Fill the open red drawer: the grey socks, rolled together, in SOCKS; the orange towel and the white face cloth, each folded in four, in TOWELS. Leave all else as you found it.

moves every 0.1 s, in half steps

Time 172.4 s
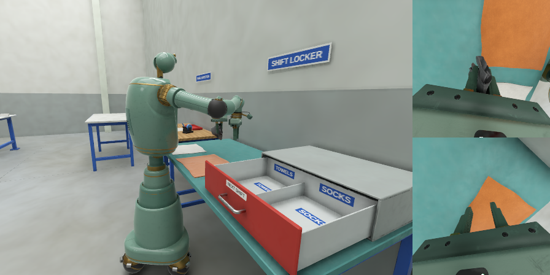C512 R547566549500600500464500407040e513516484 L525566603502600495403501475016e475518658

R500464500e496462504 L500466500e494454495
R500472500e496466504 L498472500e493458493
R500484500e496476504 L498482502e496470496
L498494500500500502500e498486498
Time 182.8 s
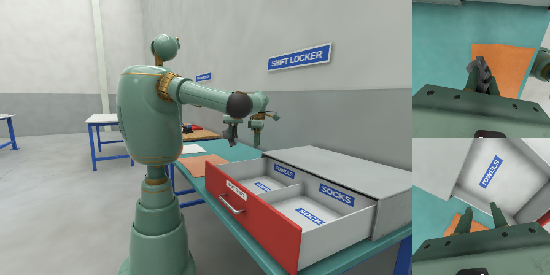C512 R562561485500600500464500407040e528509421 L541562539501600495403500475016e489509593

B500499499
B500498500
B499496500
B499495500
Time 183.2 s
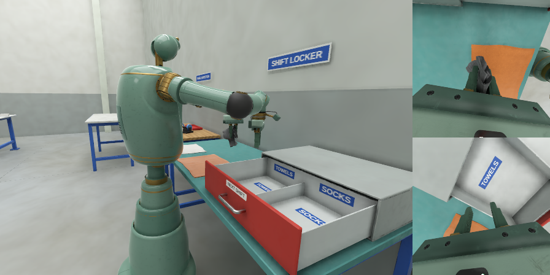C512 R563561484500600500463500407040e528509420 L541562538501600495403500475016e490509592

B499494500
B499493500
B498492500
B498491500
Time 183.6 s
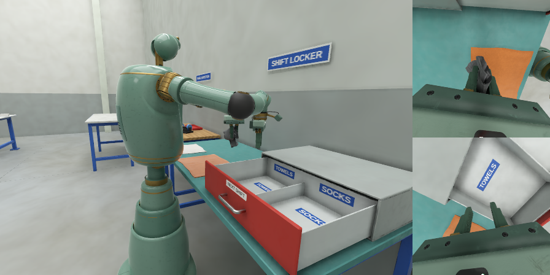C512 R563561481500600500463500407040e529509417 L542562535501600495403500475016e491509589

B498490500
B498490500
B498490500
B498490500
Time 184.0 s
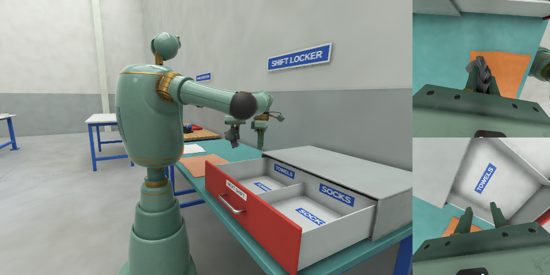C512 R564561476500600500463500407040e530509412 L543562531501600495403500475016e492509585

B498490500
B498491500
B498491500
B499491500
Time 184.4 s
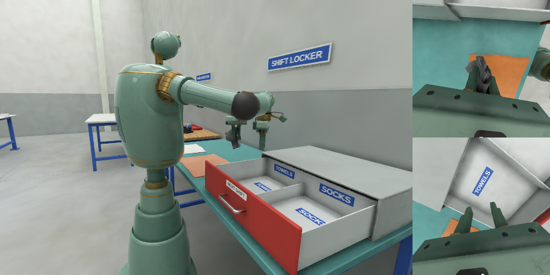C512 R565561472500600500463500407040e531509408 L544562527501600495403500475016e492509581

B499493500
B499494500
B499495500
B499496500
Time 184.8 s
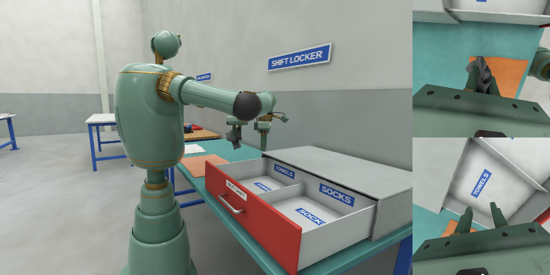C512 R566561470500600500463500407040e532509406 L545562524501600495403500475016e493509578

hold
hold
B500499500
B500498500
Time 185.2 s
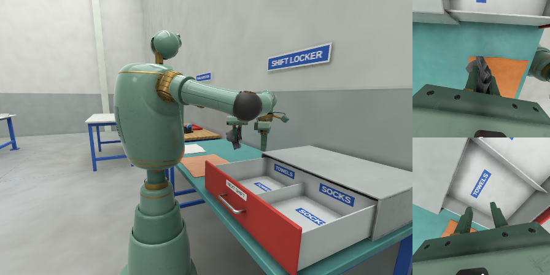C512 R566561469500600500463500407040e532509405 L545562524501600495403500475016e493509577

B499496500
B499495500
B499494500
B499493500
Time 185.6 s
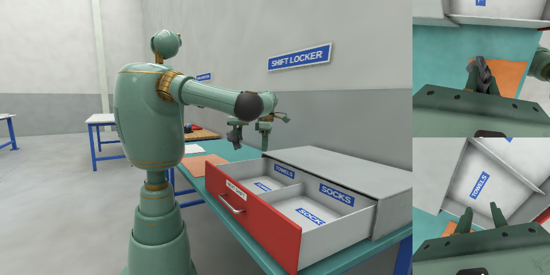C512 R567561467500600500463500407040e532509403 L546562521501600495403500475016e494509575

B498492500
B498491500
B498490500
B498490500
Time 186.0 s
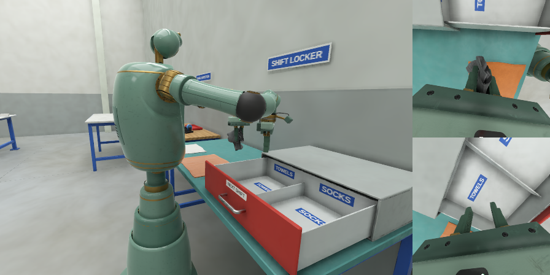C512 R568561463500600500463500407040e533509399 L546562517501600495403500475016e495509571

B498490500
B498490500
B498490500
B498490500
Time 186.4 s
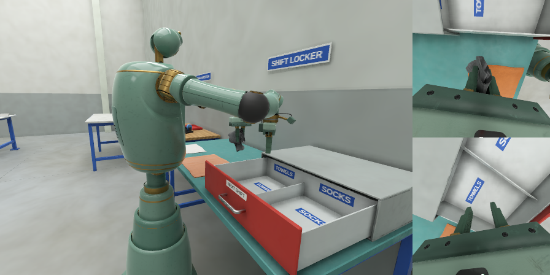C512 R569561459500600500463500407040e534509395 L547562513501600495403500475016e496509567

B498491500
B499491500
B499492500
B499494500
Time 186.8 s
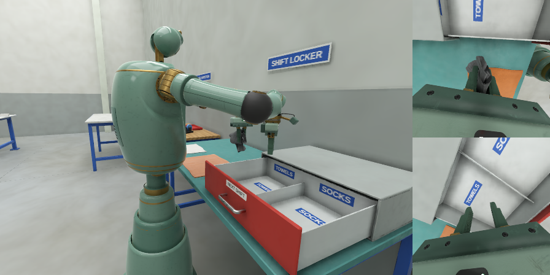C512 R570561455500600500463500407040e535509391 L549562509501600495403500475016e497509563

B499495500
B499496500
B499497500
hold
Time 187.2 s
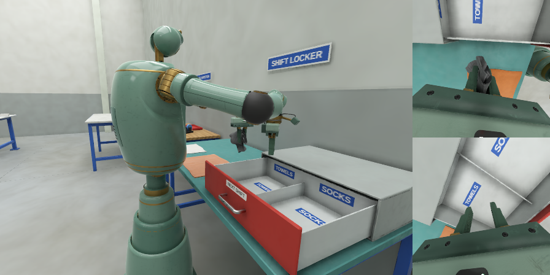C512 R570561454500600500463500407040e535509389 L549562508501600495403500475016e497509562

hold
B500499500
B499497500
B499495500
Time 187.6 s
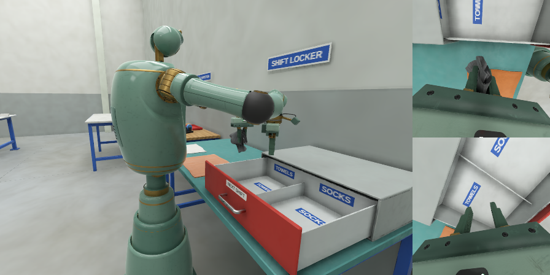C512 R570561453500600500463500407040e536509389 L549562507501600495403500475016e497509561

B499494500
B499493500
B499492500
B498491500
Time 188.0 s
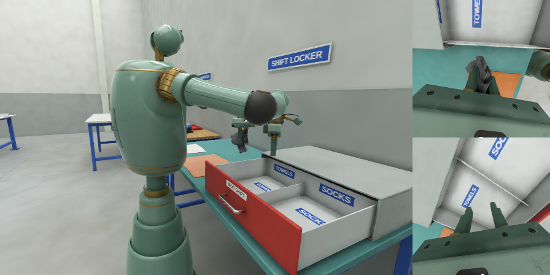C512 R571561450500600500463500407040e536509386 L550562504501600495403500475016e498509558

B498491500
B498490500
B498490499
B498490500
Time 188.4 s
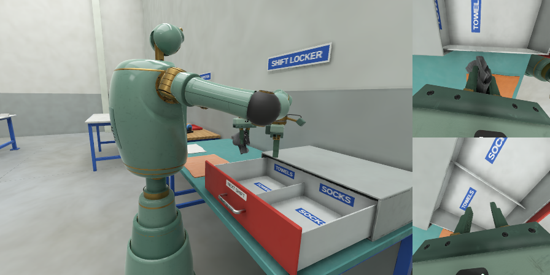C512 R572561445500600500463500407040e537509381 L551562500501600495403500475016e499509554

B498490500
B498490500
B498491500
B498491500
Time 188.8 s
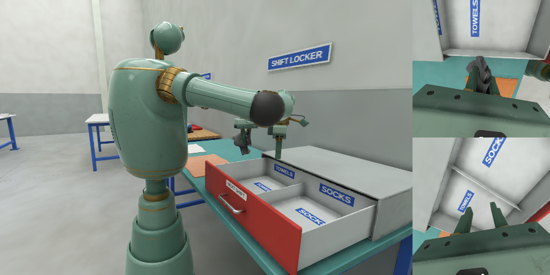C512 R573561441500600500463500407040e538509377 L552562496501600495403500475016e500509550

B499492500
B499494500
B499495500
B499496500
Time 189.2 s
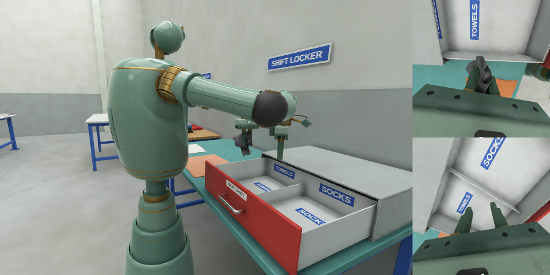C512 R574561439500600500463500407040e539509374 L552562493501600495403500475016e501509547

B500497500
hold
hold
B499499500
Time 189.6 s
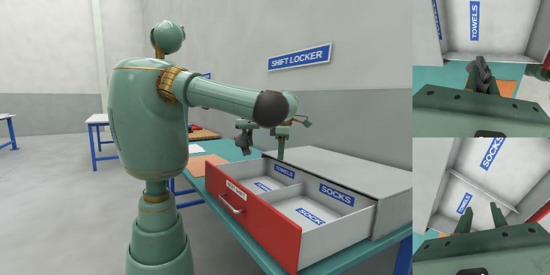C512 R574561438500600500463500407040e539509374 L553562493501600495403500475016e501509546

B499497500
B499495500
B499494500
B499493500
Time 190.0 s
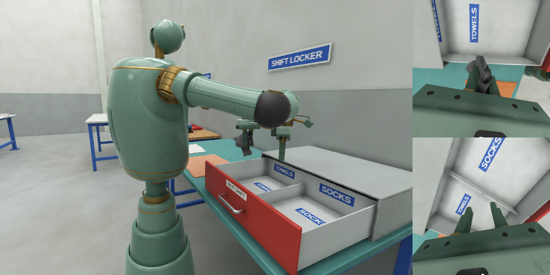C512 R574561436500600500463500407040e540509372 L553562490501600495403500475016e501509544

B499492500
B498491500
B498491500
B498490500
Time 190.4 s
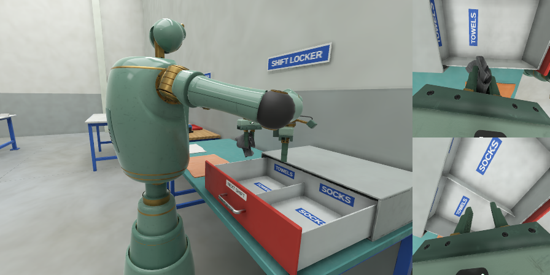C512 R575561432500600500463500407040e541509368 L554562486501600495403500475016e502509541

B498490500
B498490500
B498490500
B498490500
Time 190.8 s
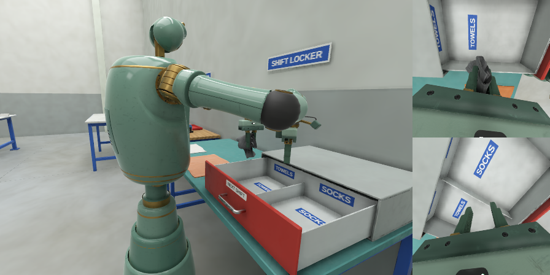C512 R576561428500600500463500407040e542509364 L555562482501600495403500475016e503509536

B498490500
B498491500
B499492500
B499493500
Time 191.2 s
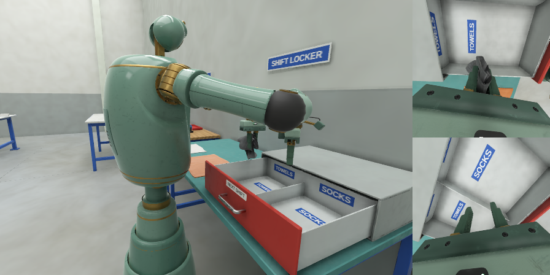C512 R577561424500600500463500407040e543509360 L556562478501600495403500475016e504509532

B499495500
B499496500
B499497500
hold
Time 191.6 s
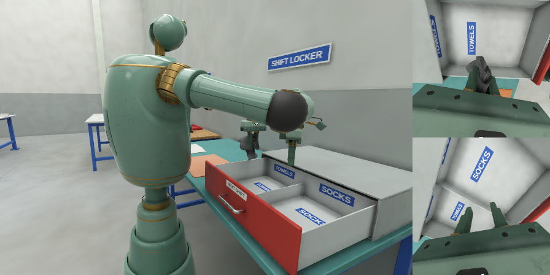C512 R577561422500600500463500407040e543509358 L556562477501600495403500475016e505509530

hold
B500499500
B500498500
B500497500
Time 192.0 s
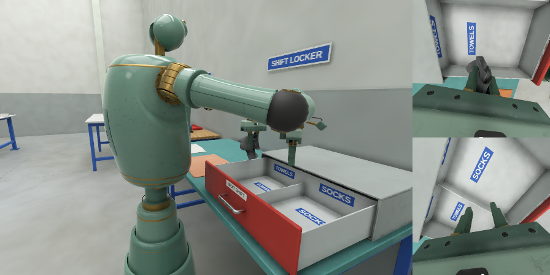C512 R578561422500600500463500407040e543509358 L556562476501600495403500475016e505509530

B499497499
B499496500
B499495500
B499494500
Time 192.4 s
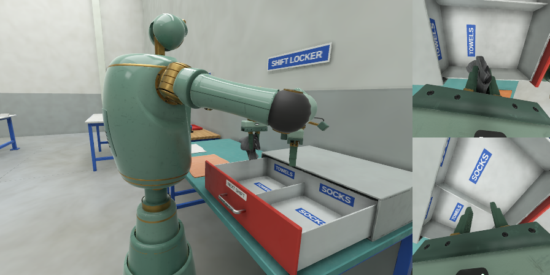C512 R578561420500600500463500407040e543509356 L557562474501600495403500475016e505509528

B499494500
B499493500
B498492500
B498491500
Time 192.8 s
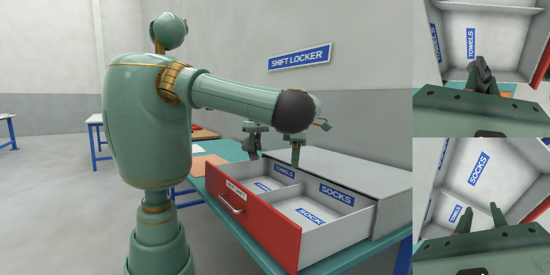C512 R579561417500600500463500407040e544509353 L558562471501600495403500475016e506509525

B498490500
B498490500
B498489500
B498488500
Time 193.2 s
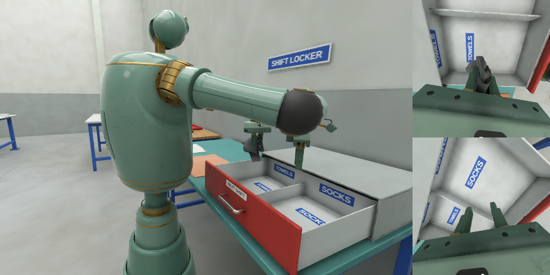C512 R580561412500600500463500407040e545509349 L559562467501600495403500475016e507509521

B498488500
B497488500
B497487500
B498486500
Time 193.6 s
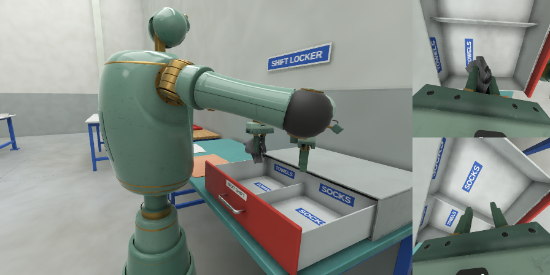C512 R581561407501600500463500407040e546509343 L560562461501600495403500475016e508509515

B498485500
L500500500 B497485500
B497485500
B497484500
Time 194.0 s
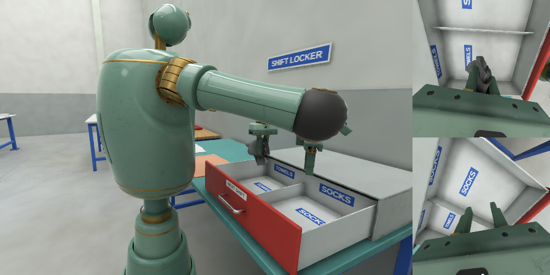C512 R583561400500600500463500407040e548509337 L562562455501600495403500475016e510509509

B497484500
B497484500
B496483500
B496483500
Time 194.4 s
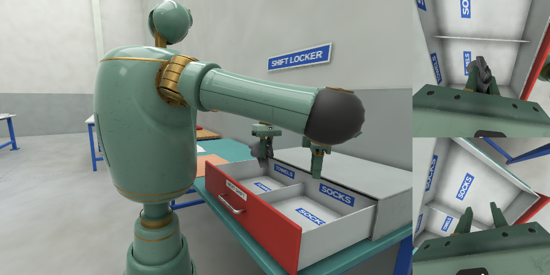C512 R585561393500600500463500407040e550509330 L563562448501600495403500475016e512509502

B497483500
B497482500
B497483500
B497483500
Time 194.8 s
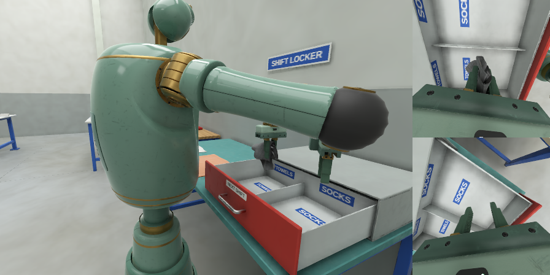C512 R586561386500600500463500407040e552509322 L565562440501600495403500475016e514509495

B496482499
B496482500
B497483500
B497483500
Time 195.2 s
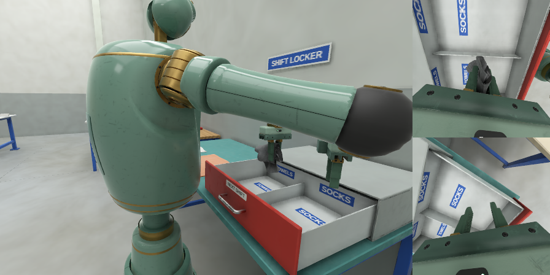C512 R588561378500600500463500407040e553509315 L567562433501600495403500475016e515509487

B497483500
B497483500
B496482500
B496483500
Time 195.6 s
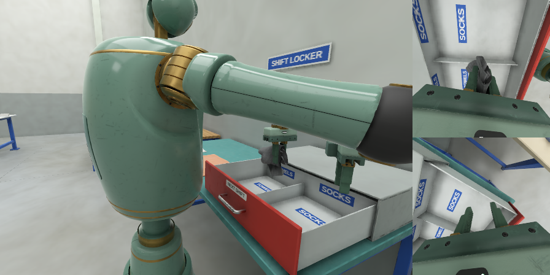C512 R590561371500600500463500407040e555509307 L569562425501600495403500475016e517509480

B497484500
B497484500
B497484500
B497484500
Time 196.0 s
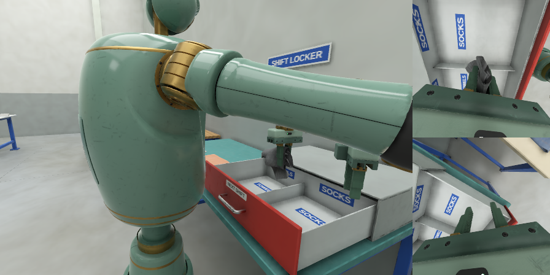C512 R592561364500600500463500407040e557509300 L570562418501600495403500475016e519509473

B497485500
B497486500
B498486500
B498486500
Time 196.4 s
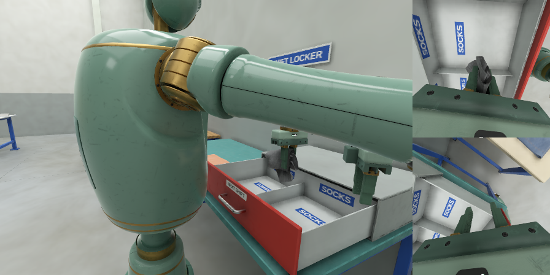C512 R593561358501600500463500407040e558509294 L572562412501600495403500475016e520509467

B497487500
B497488499
B498489499
B498489500
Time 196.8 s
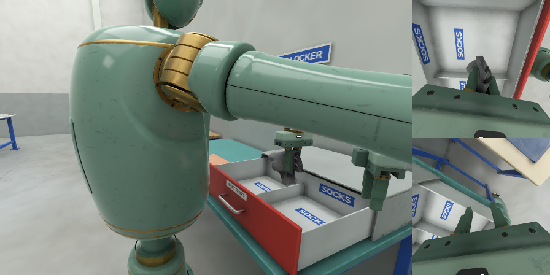C512 R594561352501600500463500407040e559509289 L573562407501600495403500475016e522509461

B498489500
B498490500
B498491500
B498492500
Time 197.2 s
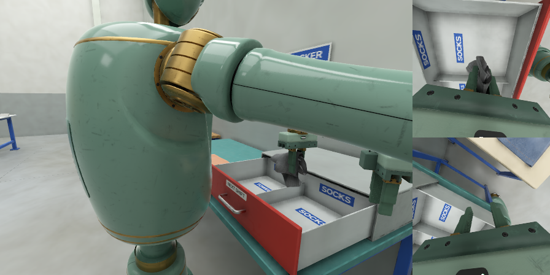C512 R595561348500600500463500407040e560509284 L574562403501600495403500475016e523509457

B499493500
B499493500
B499494500
B499495500
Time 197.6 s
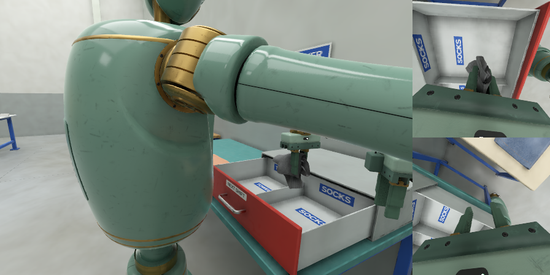C512 R596561345500600500463500407040e561509282 L575562400501600495403500475016e523509454

B499495500
B499496500
hold
B500498500
